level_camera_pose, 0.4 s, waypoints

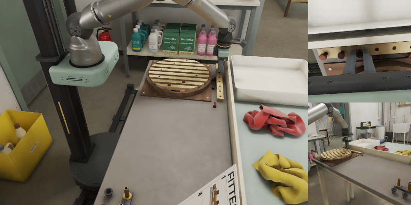R 319 656 1094, 0 100 0, -17 0 -99, 13. Base. Camera 703, -1 62 78, 100 2 0
R580664524500600500483500401013 B500500500

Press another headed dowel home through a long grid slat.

R578657523500600500483500401000
